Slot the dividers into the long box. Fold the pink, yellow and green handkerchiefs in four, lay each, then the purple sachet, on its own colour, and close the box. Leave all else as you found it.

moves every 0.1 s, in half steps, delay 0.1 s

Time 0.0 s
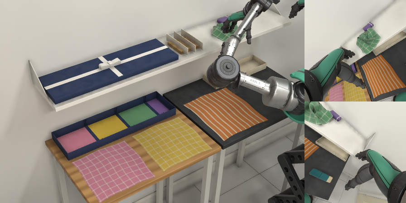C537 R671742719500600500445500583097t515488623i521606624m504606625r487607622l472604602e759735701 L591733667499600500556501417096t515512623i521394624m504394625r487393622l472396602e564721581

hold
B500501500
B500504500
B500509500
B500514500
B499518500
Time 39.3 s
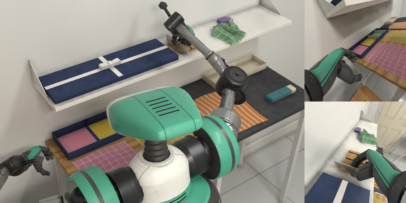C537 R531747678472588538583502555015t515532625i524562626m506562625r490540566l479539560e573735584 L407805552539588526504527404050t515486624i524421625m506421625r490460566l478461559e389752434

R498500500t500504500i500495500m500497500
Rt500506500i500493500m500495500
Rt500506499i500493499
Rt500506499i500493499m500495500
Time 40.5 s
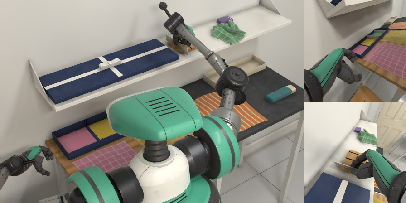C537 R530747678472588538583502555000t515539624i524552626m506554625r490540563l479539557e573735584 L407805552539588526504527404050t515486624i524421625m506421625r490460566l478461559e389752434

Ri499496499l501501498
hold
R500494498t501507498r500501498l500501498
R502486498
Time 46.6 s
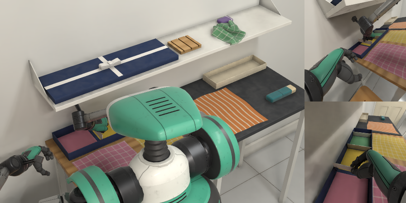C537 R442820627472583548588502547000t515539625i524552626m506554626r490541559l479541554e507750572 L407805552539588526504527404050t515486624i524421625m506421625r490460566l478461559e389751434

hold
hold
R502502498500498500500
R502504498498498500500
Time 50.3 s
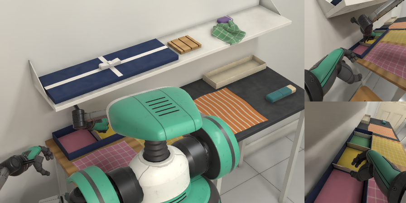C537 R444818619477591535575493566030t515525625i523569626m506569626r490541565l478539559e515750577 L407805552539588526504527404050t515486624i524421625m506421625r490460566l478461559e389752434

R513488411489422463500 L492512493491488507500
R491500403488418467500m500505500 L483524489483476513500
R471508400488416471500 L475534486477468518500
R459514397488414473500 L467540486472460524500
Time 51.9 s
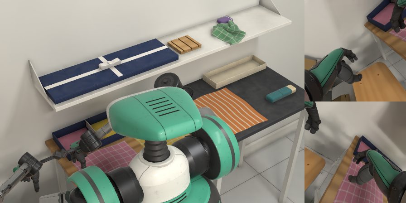C537 R433822571501600500447500585050t515514625i524579626m506579626r490541566l478539559e520739579 L392821545501600500553499415050t515486624i524421625m506421625r490460566l478461559e389752443

B493467500
B491457501
B490449501
L504498500 B489445501
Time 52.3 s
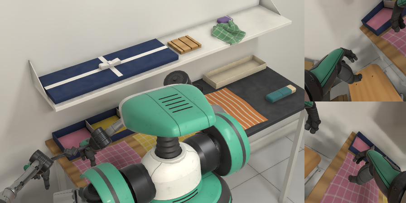C537 R449821577500600500447500585050t515514625i524579626m506579626r490541566l478539559e535739586 L408821551501600500553499415050t515486624i524421625m506421625r490460566l478461559e405752449

B488442501
B488443501
B489446500
B490452500
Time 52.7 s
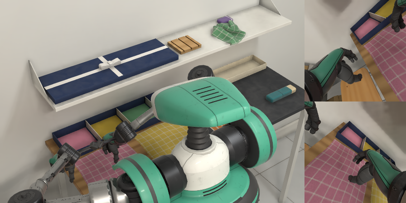C537 R468821585500600500446500584050t515514625i524579626m506579626r490541566l478539559e556739594 L428821559500600500553499415050t515486624i524421625m506421625r490460566l478461559e426752458

B492459501
B494469501
B496481500
R494500498
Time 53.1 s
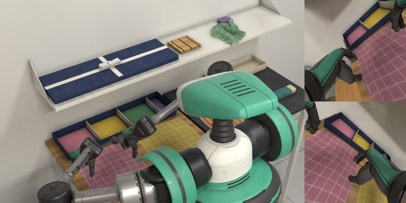C537 R483821591500600500446500584050t515514625i524579626m506579626r490541566l478539559e569739600 L442821565500600499553500415050t515486624i524421625m506421625r490460566l478461559e439752463

hold
hold
hold
hold
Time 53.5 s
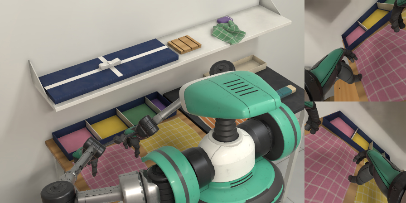C537 R483821591500600500446500584050t515514625i524579626m506579626r490541566l478539559e569739600 L442821565501600500553499415050t515486624i524421625m506421625r490460566l478461559e439752463

hold
hold
hold
R500508500 L500510502
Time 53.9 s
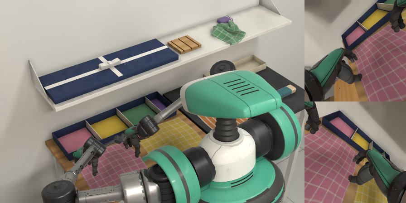C537 R483821591500600500446500584050t515514625i524579626m506579626r490541566l478539559e569739600 L443821565500600500553499415050t515486624i524421625m506421625r490460566l478461559e439752463

R504536506 L501538508
R505560508500502500500 L503562512
R504560506 L503560508
R500544502 L502542504
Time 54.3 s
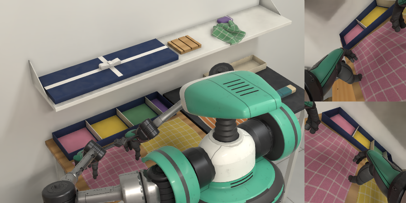C537 R484829592501600500447500585050t515514625i524579626m506579626r490541566l478539559e568744599 L443830567501600499553499415050t515486624i524421625m506421625r490460566l478461559e439756466

R500524500 L500524500
R502514498 L500516496
Lm500498501
R502512500t501505500i500495499m500496500 L500512498498500500500t500497501i500504501m500503501
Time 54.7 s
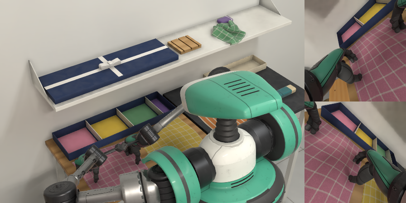C537 R483833592500600501447499585050t515515624i523580626m506579625r490541566l478539559e567746599 L443832567500600501553501415049t515485624i524421625m506421625r490460566l478461559e439757467

R502510500t501506500m500495500 Lt500495501m500504501
Ri500495500 Li500505500
Ri500496500m500495500 L500510496i500505500m500505500
R500508502t500505500i500496500m500495500 L498510498t500494500i500506500m500505500
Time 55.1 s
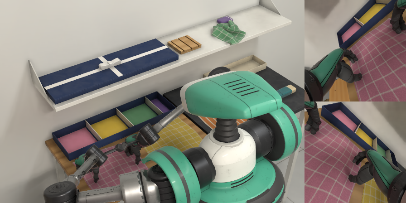C537 R484833592500600500447500585043t515517624i523575625m506574625r490541566l478539559e567746599 L443832567500600501553501415043t514483625i524426625m506425625r490460566l478461559e439757467

Ri500495500m500495500 Li500505500m500505500
Rt500505500i500496500m500495500 Lt501494500i500506500m500505500
Rt500506500i500496500m500496500 L498508498t501493500i500506500m500505500
R500506502i500495500m500495500 Li500505500m500505500
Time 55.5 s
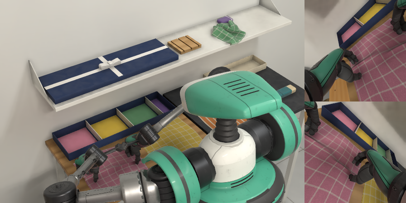C537 R484833592500600500447500585036t514519625i523570625m506568625r490541566l478539559e567746599 L443832567500600500553500415034t515480625i524432626m506432625r490460566l478461559e439757467

Rt501506500m500495500 Lt500493499i500506500m500505500
R500508504t501507500i500495500m500495500 Lt500492499i500506500m500505500
Ri500495500m500495500 Li500506500m500505500
Rt501508499i500495500m500495500 Lt500495500i500506500m500505500
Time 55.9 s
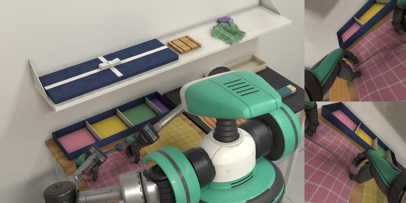C537 R484832592500600500447500585028t514521625i523565625m506563625r490541566l478539559e567746599 L443832567500600501553501415021t515473624i524437626m506437625r490460566l478461559e439757467

Rt501508499i500495500m500495500 L500510496t500496500i500506500m500505500
Rt500508499i500495500m500495500 Lt500496500i500506500m500505500
Rt500505500i500495500m500495500 Lt500495500i500506500m500505500
Rt500504500i500495500m500495500 Lt500495500i500506500m500505500
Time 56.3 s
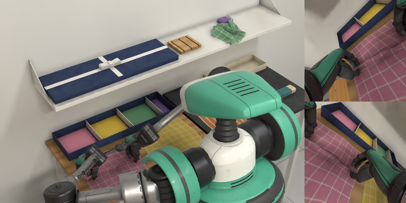C537 R483833593500600500447500585013t515530624i524558626m506556625r490541566l478539559e567746599 L443832567500600501553501415008t515468624i524445626m506444625r490460566l478461559e439757467

Rt500504500i500495500m500495500 Lt500495500i500506499m500505500
Rt500505500i500495500m500495500 Lt500495500i500506499m500505500
Rt500505500i500494500m500495500 L500510498t500494500i500505499m500505500
Rt500506500i500494499m500495500 Lt500494500m500505500
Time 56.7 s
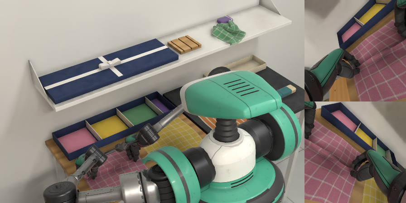C537 R483832592500600500447499585005t515533625i524553626m506551625r490541566l478539559e567746599 L443832567500600501553501415000t515464625i525449626m506449626r490460566l478461559e439757467

Rt500506500i500494499 Lt500496499i498503499m500502499
Rt500503500i500497499m500499500 Lt501487496i497507497m500506497r500500499l501500499
Rt501510497i498495498m499495498r500500499 Lt502480493i496510496m499509495r500500497l501500497
Rt501517494i497492497m499492496r500500497l501501498 L498510498t502477492i496511496m499511495
